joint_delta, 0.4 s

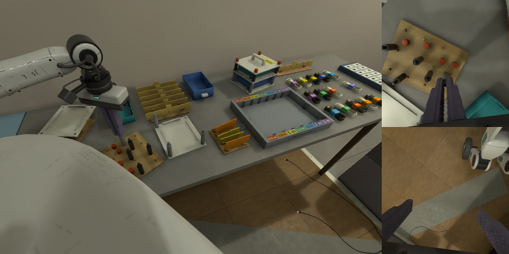R joints 143 88 -117 130 -71 109 -136, 289 -366 218, 0 0 -100, 0 100 0, 128. L joints 118 108 -116 120 -96 95 -141, 281 486 78, 0 0 -100, -42 91 0, 6. Torso joints 333. Base. Head 40 46. Camera 132 52 503, 53 45 -72, 64 -76 0

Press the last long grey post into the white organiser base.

R501499501499502501500500 L524497511501513532503494 T499 B500500500 E499500
